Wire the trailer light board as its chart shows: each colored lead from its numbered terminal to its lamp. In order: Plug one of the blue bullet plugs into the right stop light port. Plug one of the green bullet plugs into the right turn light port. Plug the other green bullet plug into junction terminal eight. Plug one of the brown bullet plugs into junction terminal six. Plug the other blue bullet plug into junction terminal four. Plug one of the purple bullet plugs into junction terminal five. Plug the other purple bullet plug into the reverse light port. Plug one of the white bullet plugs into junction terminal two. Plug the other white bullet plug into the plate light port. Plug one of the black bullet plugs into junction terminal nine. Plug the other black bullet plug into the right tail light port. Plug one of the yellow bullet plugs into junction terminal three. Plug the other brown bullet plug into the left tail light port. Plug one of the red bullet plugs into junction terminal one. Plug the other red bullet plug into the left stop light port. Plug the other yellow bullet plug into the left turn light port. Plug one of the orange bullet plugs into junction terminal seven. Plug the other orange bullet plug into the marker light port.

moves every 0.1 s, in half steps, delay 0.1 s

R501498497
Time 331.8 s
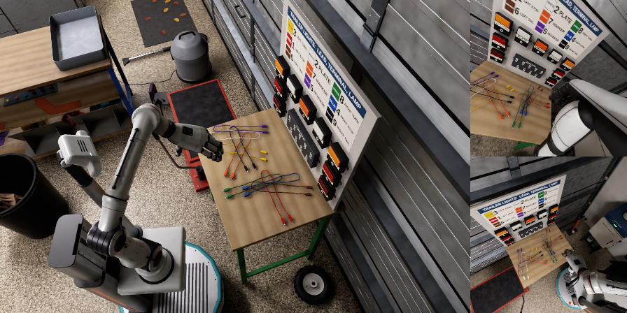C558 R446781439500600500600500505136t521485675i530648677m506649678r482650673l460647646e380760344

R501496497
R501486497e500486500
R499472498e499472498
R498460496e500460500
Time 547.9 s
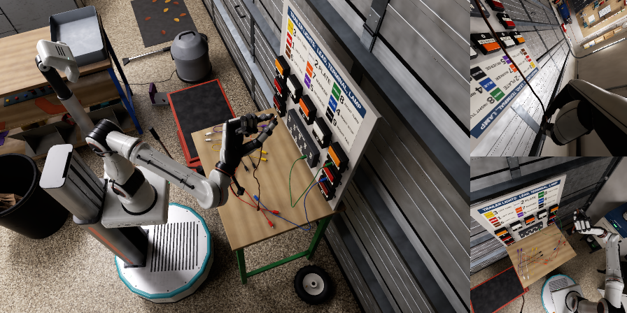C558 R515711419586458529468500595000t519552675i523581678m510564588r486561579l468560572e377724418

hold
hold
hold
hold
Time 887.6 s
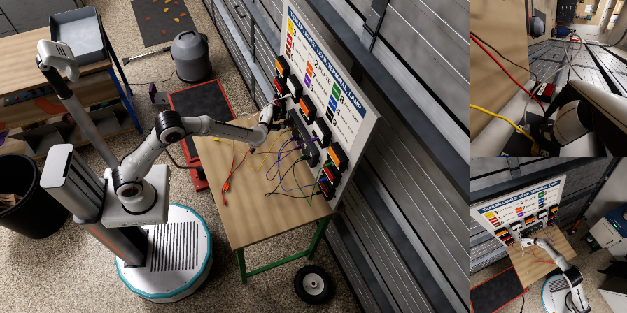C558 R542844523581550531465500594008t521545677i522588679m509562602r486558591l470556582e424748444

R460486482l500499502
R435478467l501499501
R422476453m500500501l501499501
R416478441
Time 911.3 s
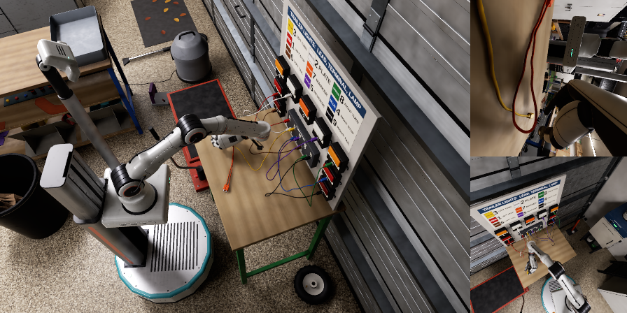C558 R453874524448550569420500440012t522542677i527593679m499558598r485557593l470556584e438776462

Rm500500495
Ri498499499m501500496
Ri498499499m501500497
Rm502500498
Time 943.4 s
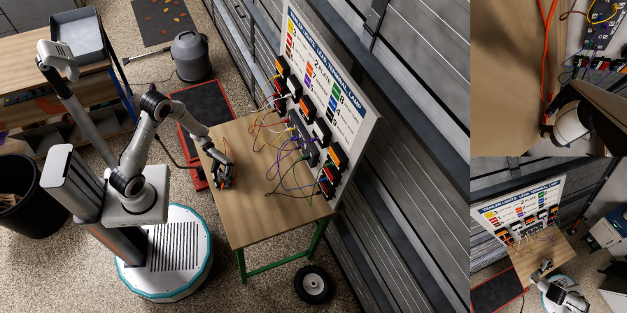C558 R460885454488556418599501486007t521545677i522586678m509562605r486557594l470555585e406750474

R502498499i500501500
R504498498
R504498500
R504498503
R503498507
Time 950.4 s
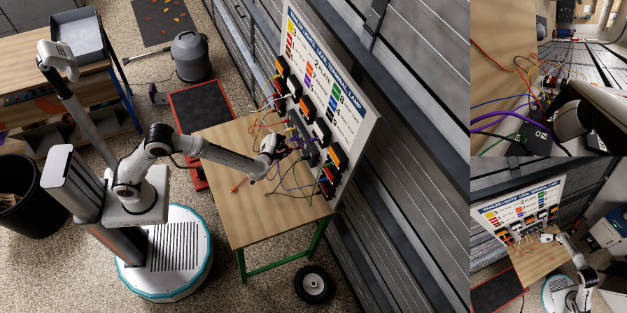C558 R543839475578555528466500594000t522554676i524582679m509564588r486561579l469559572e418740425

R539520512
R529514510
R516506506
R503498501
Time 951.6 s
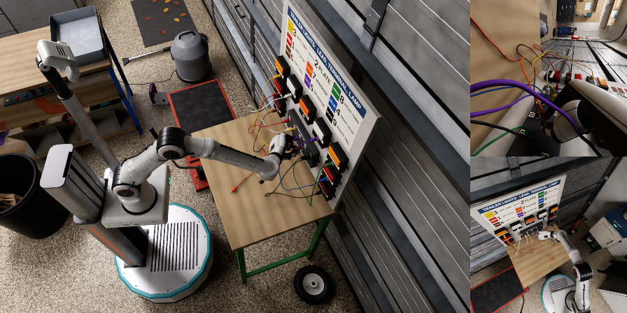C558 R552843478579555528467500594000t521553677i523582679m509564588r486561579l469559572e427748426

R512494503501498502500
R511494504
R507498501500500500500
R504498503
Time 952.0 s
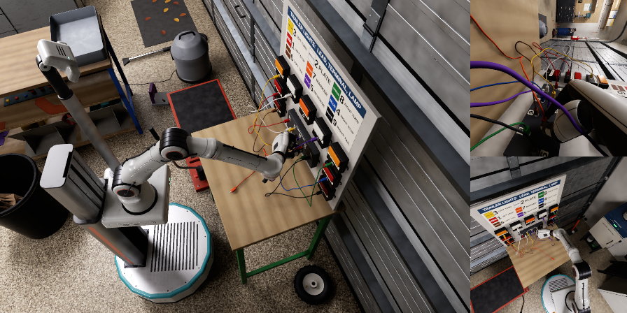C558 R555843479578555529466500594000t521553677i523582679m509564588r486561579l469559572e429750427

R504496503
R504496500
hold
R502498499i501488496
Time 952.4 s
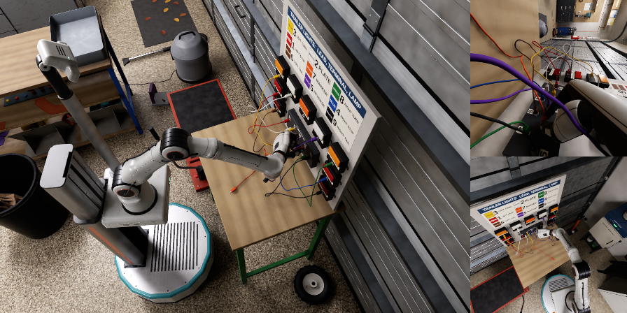C558 R556843479578555528466500594000t522553677i523581679m509564588r486561579l469559572e430751427

hold
R500498500t501513496i502486495m500500501
Rt502515495i503484494
Rt502519494i503480493r499500500
Rt502524491i504475490
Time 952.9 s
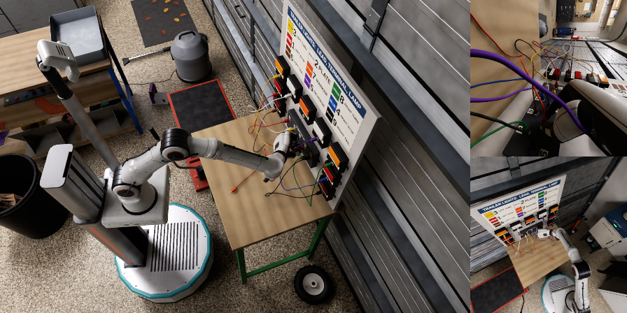C558 R556843479578555528466500594000t522553677i523581679m509564589r486561579l469559572e430751427

R498500501t503527490i505472489
R501502502r500501500
R503502501
R504502503
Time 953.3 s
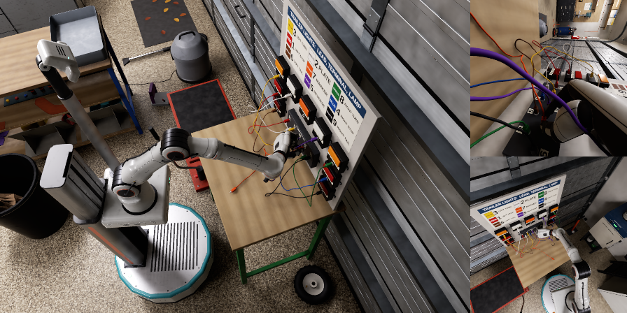C558 R557843479579555528466500594000t522554676i529581679m509564589r485561579l469559572e430751427

R506502504
R510502506
R512502506t505526490
R512502507
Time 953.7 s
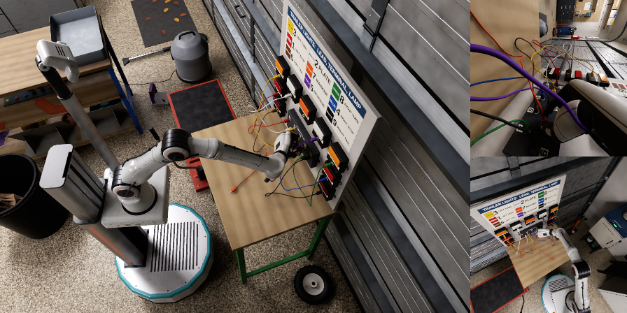C558 R558843480578555528466500594000t520554676i531580679m509564589r486561579l469559572e431752427

R512500507t509526490i497473488
R512500506
hold
Rt510526490i500473488
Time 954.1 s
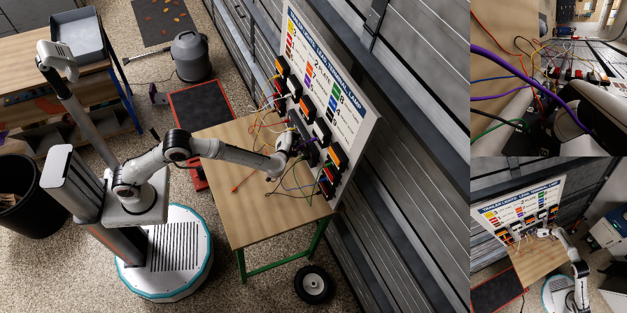C558 R559843480578556528466500594000t519554676i527580679m509564589r486561579l469559572e432753427

hold
Rt511527490i503474489
Ri504475490
R500498500
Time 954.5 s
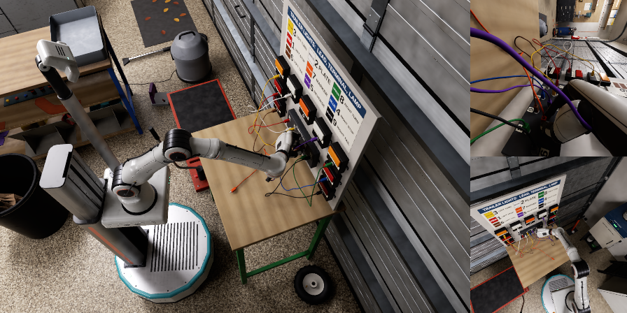C558 R559843480578555528466500594000t522552676i523580678m509564589r486561579l469559572e432753427

R495500498
R492500497
hold
R494498496
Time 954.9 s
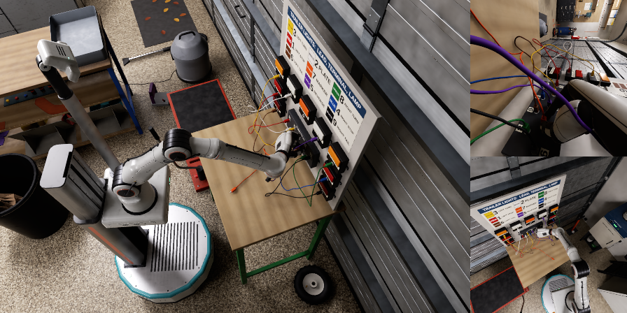C558 R558843480578555528466500594000t522552677i523580678m509564589r486561579l469559572e432752427

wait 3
R495498498t504518495i502485495
R496498497t501503499i501497499
Rt500499500i500501500
R497498499t501499500i500501500
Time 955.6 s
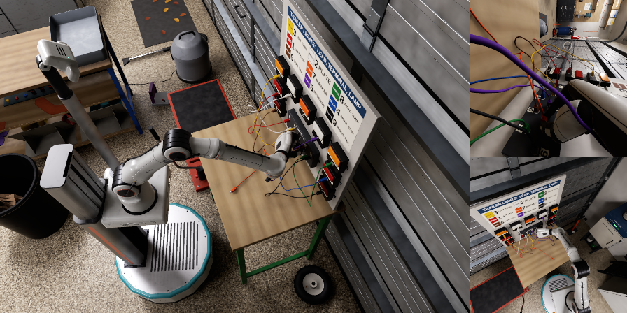C558 R558843480578555528466500594000t522551677i523581679m509564589r486561579l469559572e431752427

R497498499t501498500i500501500
R494496496t500498500i499502500
R472488489t500494499i499507499m500498504r500498503l501498503
R447476481i499507499m500499505r500496505l500498505
R426462476t499497500i499504500m499498510r500497509l501497508
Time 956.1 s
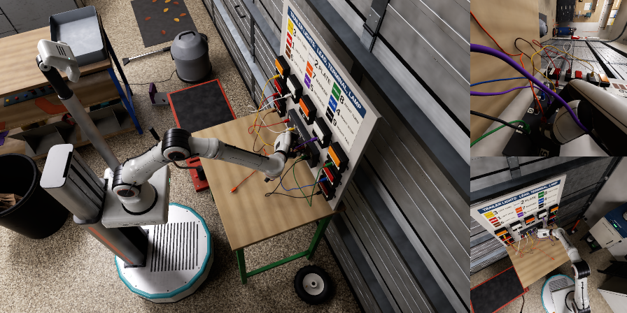C558 R556843479578555528466500594005t522548677i522584679m510564590r486561580l469559573e430750427

R414452473i500501500m499500507r500500506l501498507
R410448475499506503500m499501506r500500504l501500504
R410448479499514507500m500501505r500500503l501500502
R422458486498522510500m500500503r500500503l500500503
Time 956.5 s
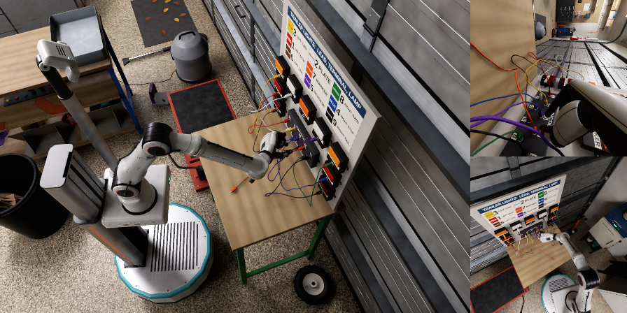C558 R539833474579555527468500595010t521545677i522589678m509562600r486558589l469556581e414737425

R438472492497530512500m500500503r500500503
R449482496495536513500m500500502r500500503l500500502
R452484497497538512500l501500501
R451486495496538511500m500499502r500499502
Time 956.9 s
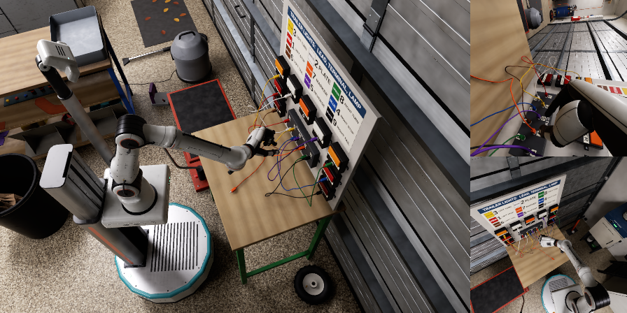C558 R525827471579561509489500599009t521545677i522589678m509563604r486558592l469556584e394728426

R451488495498536510500
R453490494497536508500
R452492492497538508500
R450496493499538507500
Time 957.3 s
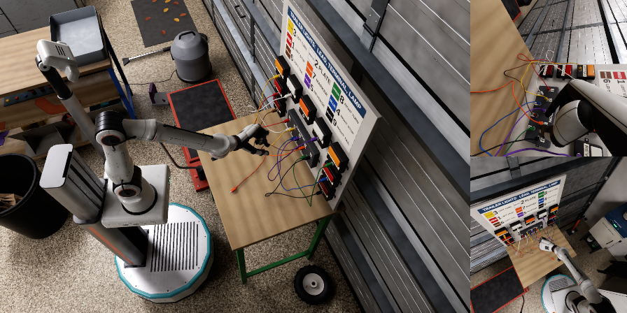C558 R515825469573567486517501599009t521545677i522589678m509562605r486557594l470556584e378724427

R452502492501536506500
R455508489499536507500
R456512488499538507500
R457516490496538506500
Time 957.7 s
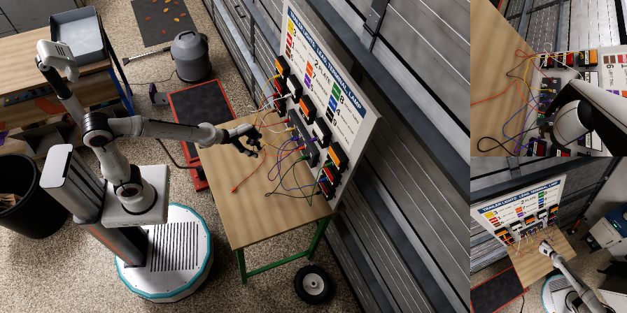C558 R504825466563571467544503590009t521545677i522589678m509562605r486557594l470556584e368723425

R462518490496536506500
R463524489496536506500
R467528487495538507500
R472528487494538505500
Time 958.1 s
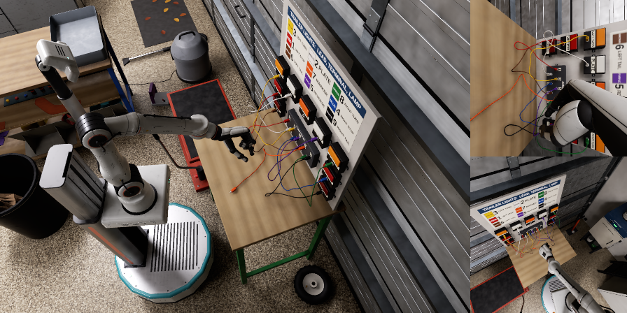C558 R494829463547573450567507574009t521545677i522589678m509562605r486557594l470556584e367723425

R474530488492536506500
R477532489491536504500
R481534489489536505500
R485532492488536503500
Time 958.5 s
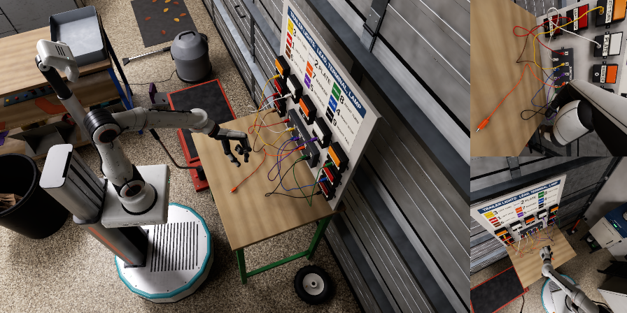C558 R487836459528571436585513552009t521545677i522589678m509562605r486557594l470556584e373724430

R485534492487536502500
R489534492488536499500
R491536491488536499500
R494536492488536499500
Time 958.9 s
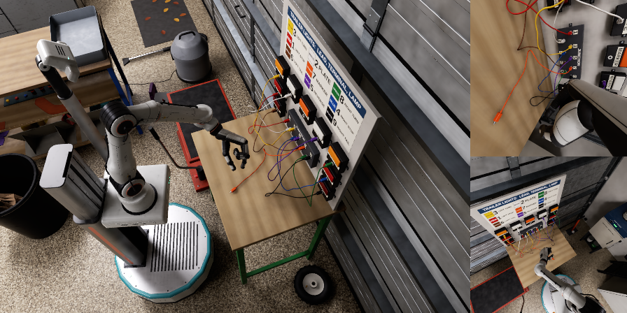C558 R483843457508566426595517525009t521545677i522589678m509562605r486557594l470556584e385727440

R497536493488536497500
R498536492487536495500
R498534492488534494500
R498532492489534492500
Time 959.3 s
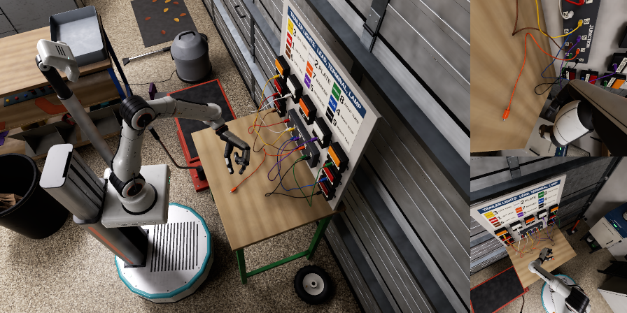C558 R480851455488560421599515496009t521545677i522589678m509562605r486557594l470556584e398734452

R498532492489534492500
R498532492489534492500
R497534490489534492500
R497534490492530493500
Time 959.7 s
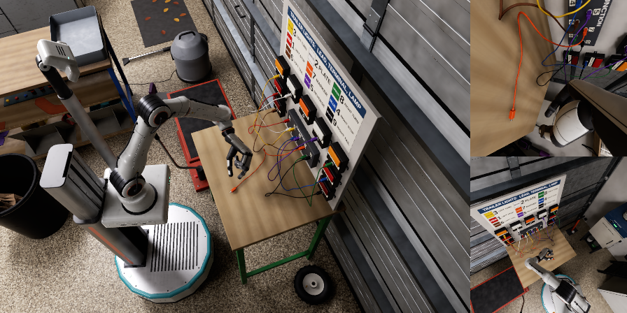C558 R479858454470555422595508470009t521545677i522589678m509562605r486557594l470556584e409744461

R498540492492528493500
R499558494491522495500
R499574494491518500500
R498550496494510501500
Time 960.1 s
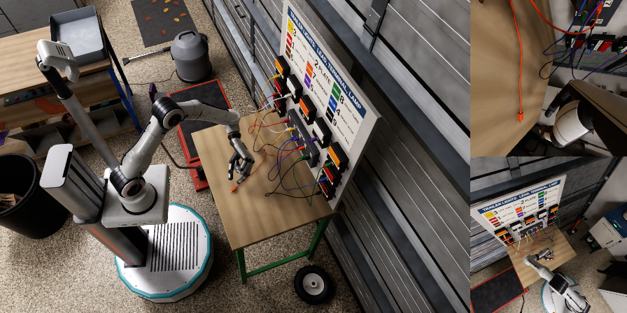C558 R478868453457552427586501450009t521545677i522589678m509562605r486557594l470556584e419756468

R498516496
R497498499
hold
R499500498
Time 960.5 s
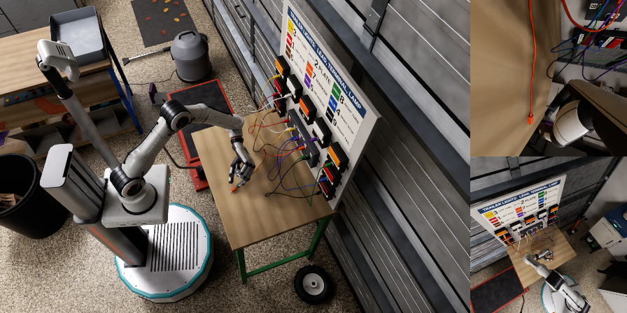C558 R478874452453550427584500446009t521545677i522589678m509562605r486557594l470556584e423762470

R496510497
R493520499500498500500
R491526500500496500500
R490524498502496499500
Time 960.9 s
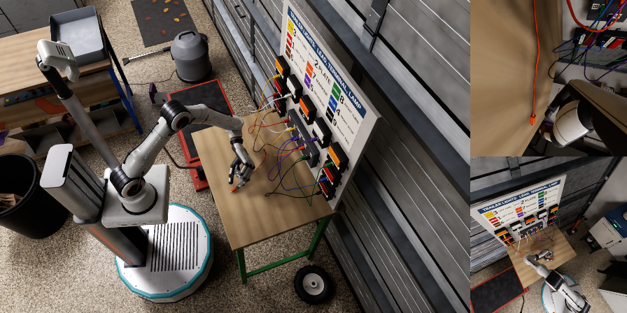C558 R478877452454550427584500446009t521545677i522589678m509562605r486557594l470556584e424763471

R494522496
R496520497
R497516499
R497512499
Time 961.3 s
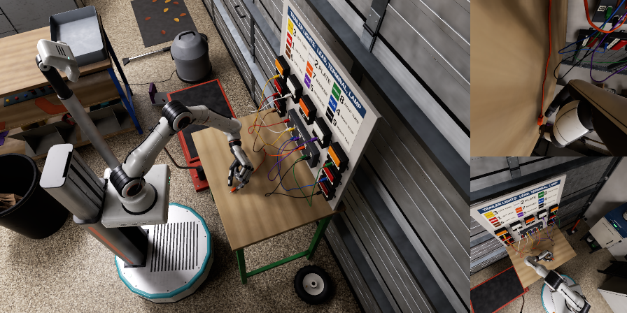C558 R476882452455550426585500448009t521545677i522589678m509562605r486557594l470556584e424765472

R499508498
R499506498
hold
hold
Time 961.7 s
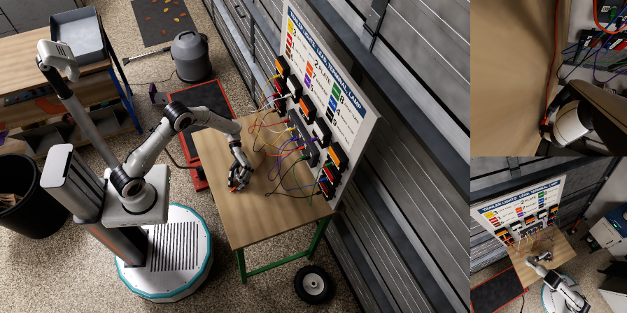C558 R476885453455550426585500448009t521545677i522589678m509562605r486557594l470556584e425767473

hold
R498500496t500506500i500495500
R498502496
Rt500506500i500495500
R497502499t500505500i501494500
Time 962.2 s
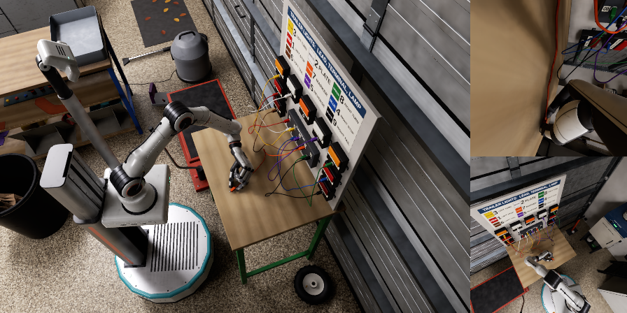C558 R477885452455550426585500448003t521550677i522586679m509562605r486557594l470556584e425767473

Rt500505500i501493500
Rt500505499i501492499
Rt501504498i501492497
Rt502512496i503485495m500500496r500501496l500500497
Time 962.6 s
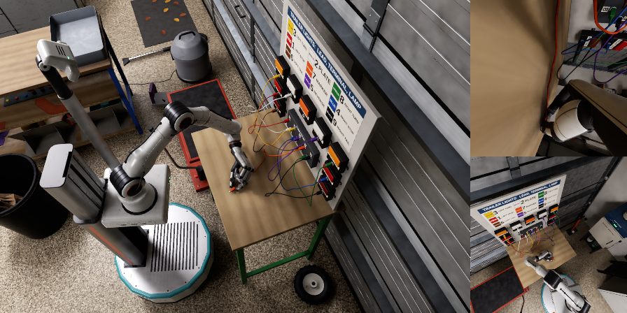C558 R477885453455550426585500448000t521553677i522585680m509562605r486557594l470556584e425767473

Rt502519493i504477491m500499495r500500496l501500496
Rt502521493i504476491r500500496
Rm500500495r500500496l501501496
Rt503520493m500500495r500500496
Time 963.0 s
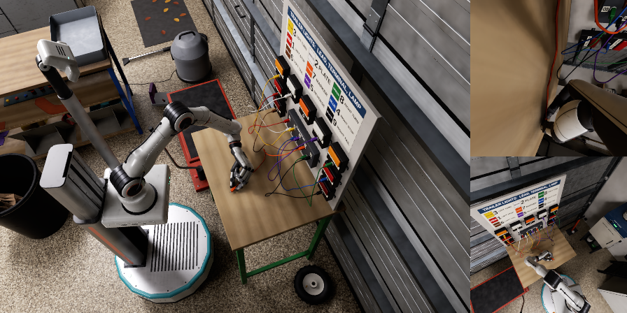C558 R477885452455550426585499448000t520554676i522583678m509561601r486557590l470556581e425767473

Rr500501496l501501497
Rt504520493m500500496r500501496l500501497
Rm500500496r500501496l500501497
hold
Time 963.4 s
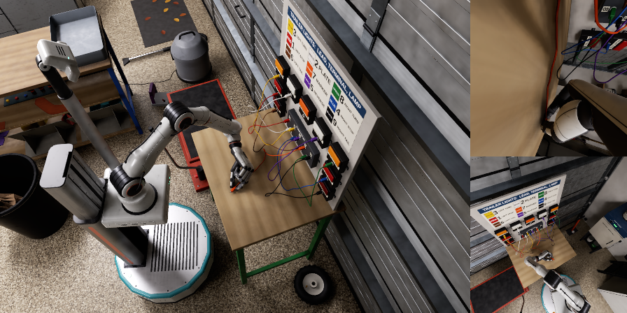C558 R477885452455550426585499448000t520555676i522583678m509562596r486558585l470558576e425768473

Rm500500496r499501496l500501497
Rt503515495i503483494r500501498
R496500497t501505498i501494498m500501500r500500501l501500500
Rt500499500i500501500m500500502l500499502
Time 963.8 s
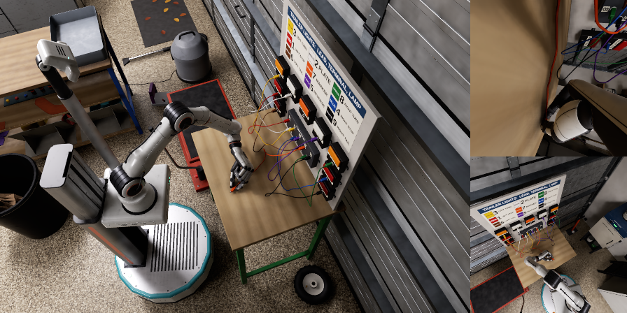C558 R477885452455550426585499448000t520554676i522583678m509562591r486559581l469559573e425768473

R496498497t500499500
R498498496501504502500t500499500i500502500l500500501
R499498494501508502500t500498500i499503500m500500501
R498498492502512499500t500495500i499504500m500500502r500500502l501500502
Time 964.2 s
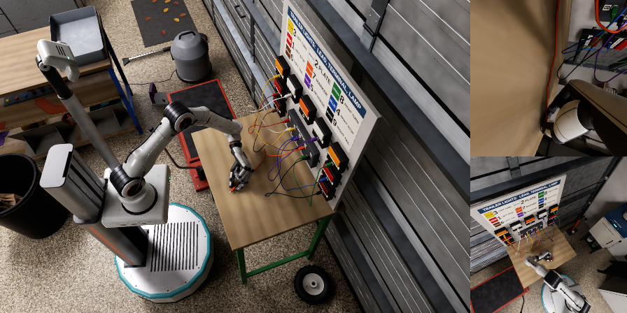C558 R476885452453550427584500446000t520552677i522585678m509562594r486558583l469558575e425767473

R496500491502514499500t501494500i499504500m500498505r500499503l500499502
R496500491500512500500t501496500i500502500m500497506l500499502
Rm500498505r500500503l500499502
R498500496m499500503r500500503l500500502
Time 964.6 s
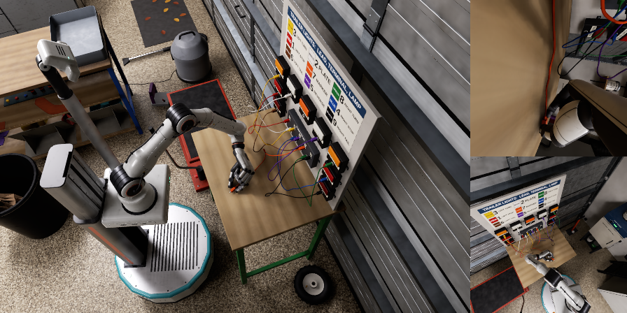C558 R476885451447551432579500439006t521546677i522588678m510560599r486557586l469557578e428769472

Ri500500499m499501503l500500502
Rr499500503l500500502
Rt500502500i500496500m500502504r499500505l501499505
R499500498t500505500i500497500
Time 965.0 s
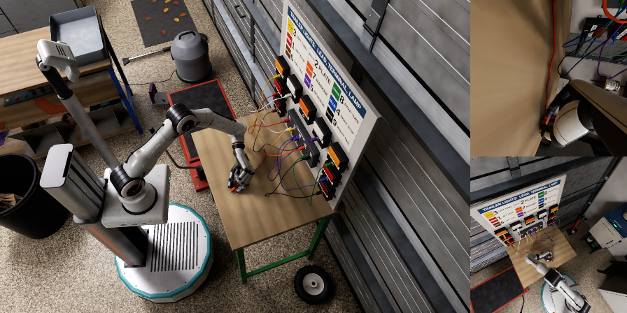C558 R476885451447550432579500439007t521546676i522589678m509560603r486557590l469557580e428769472

R499502498i500496500r500500503
Rt501504500i501494500
Rt501504500
Rt500504500i501493500
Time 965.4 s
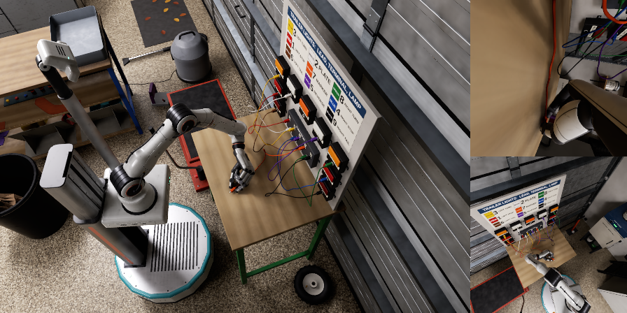C558 R476885451447550431579500439001t521551677i522586679m509562605r486557594l470556584e428770472

Rt500504500i501491499
Rt500501500i501494499
Rt501508497i502487496m500500498r500500498l501500499
Rt502516494i504480492m500499495r500500496l501500496
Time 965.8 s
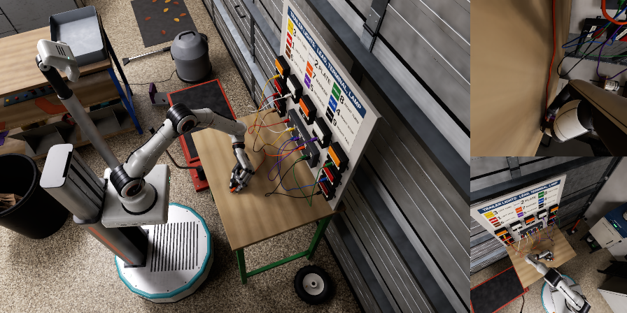C558 R476885451448550431580500439000t521553677i522585680m509562605r486557594l470556584e428770472

Rt502521492i504475490r500500496
Rm500500495r500500496l501501496
Rm500500495r500500496l501501496
Rt503519493r500501496
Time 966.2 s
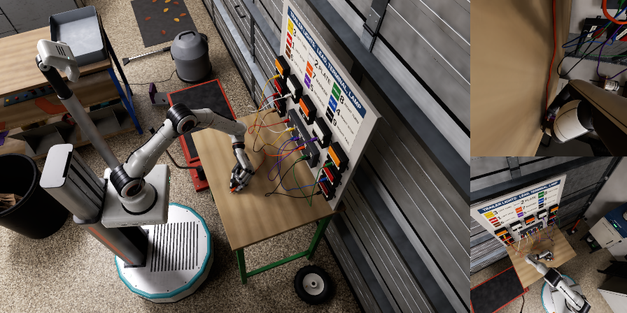C558 R476885451448550431579500439000t521555676i522583679m509562599r486557589l470556580e428770472

Rm500500496r500501496l500501497
Rm500500496r500501496l500501497
hold
Rm500500496r500501496l500501497
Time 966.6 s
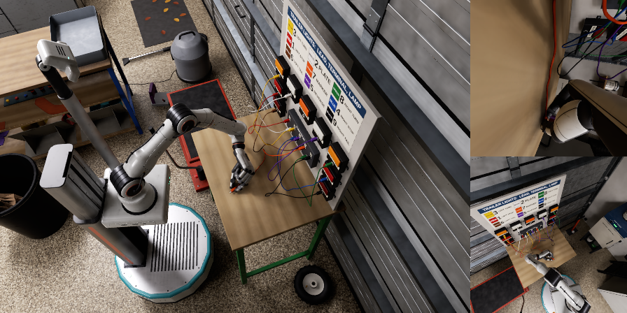C558 R476885451448550431579500439000t521555676i522583679m509562594r486558584l470558575e428770472

hold
R495500498m500501497r499501497l500501498
R496480500
R498456501m500502498r499502499
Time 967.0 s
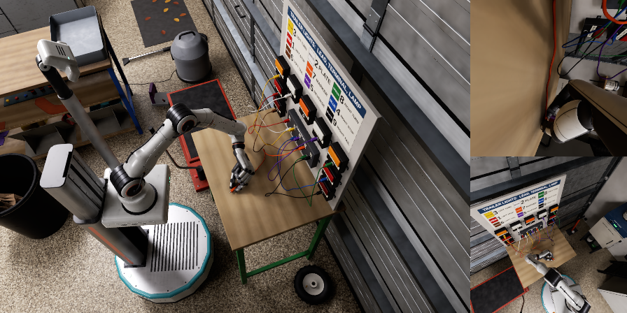C558 R476885451447550431579500439000t521554676i522582679m509563591r486559580l469559573e428770472

R501430502504498498500t503518494i504479493r500502499
R501416502507492497500t502512496i502486495m500501498r500502499
R500418504509480500500t502510497i502488496r500502499
R497430504509470505500
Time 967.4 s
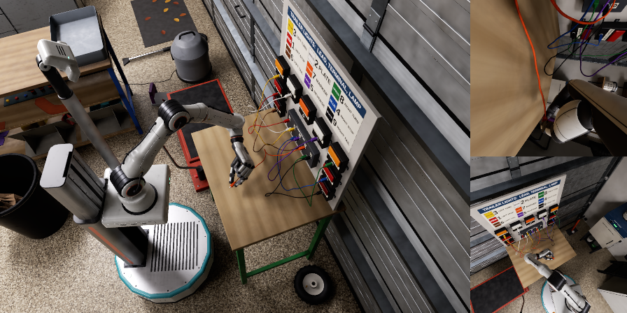C558 R477870452452554431582501443000t521554676i523582679m509564589r486561579l469559572e422759468

R495442504509464505500t502513496i502486496
R496452506510464506500t502516495i502484495
R498456505510464506500t503518494i503482494m500500501
R499460503510466506500t503520493i503480493
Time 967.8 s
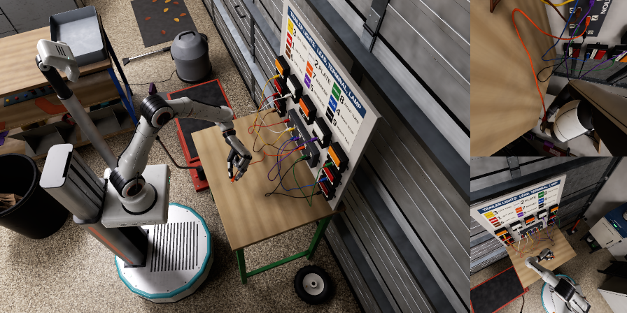C558 R477858453468557424594509467000t521553676i522582679m510564588r486561579l469559572e410744461

R499460503511466504500t503522492i504478492
R499458503512464503500
R500456504514464502500
R502456504513466500500
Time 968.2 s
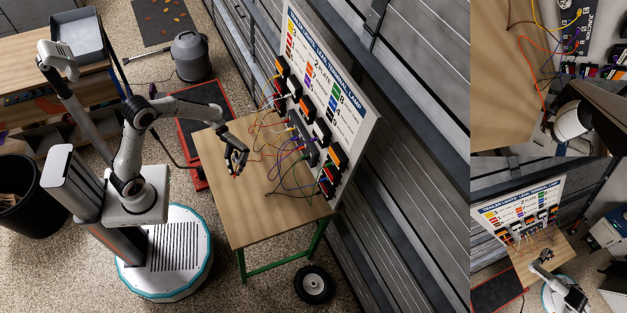C558 R479850454488562423599513495000t521554676i523582679m510564589r486561579l469559572e397734452

R502456504513466498500
R504456503514466498500
R506454504514464498500
R507452505513464496500
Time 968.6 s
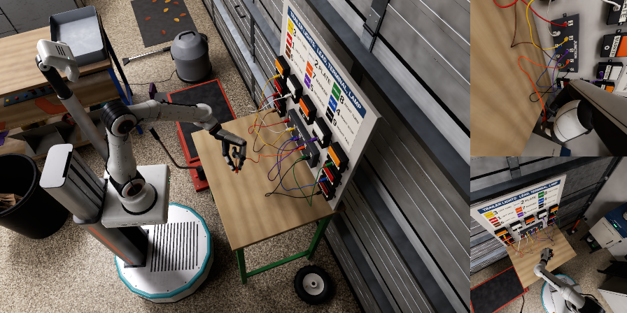C558 R481841456508569428597512523000t521554676i523582679m510564589r486561579l469559572e383726439

R507452505513466494500
R509454505513466494500
R512454507512464492500
R515452508509466491500
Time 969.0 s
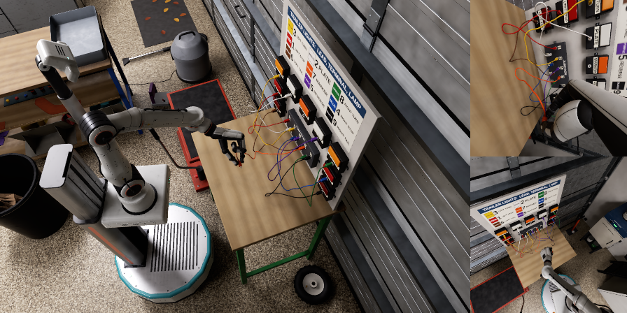C558 R485831458530574440587505549000t521554676i523582679m510564589r486561579l469559572e369723427

R518452509508466489500
R519452511506464490500
R521454512504464489500t504522492
R524454513504464489500
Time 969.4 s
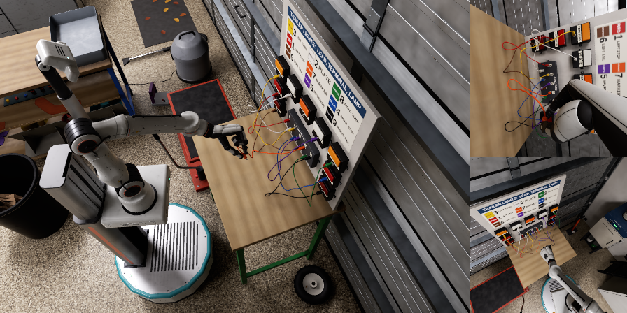C558 R490820462549574454571496570000t521554676i523582679m510564589r486561579l469559572e358724420

R525456515501464488500
R530456517501464488500
R531462518499464489500
R536464518497464490500
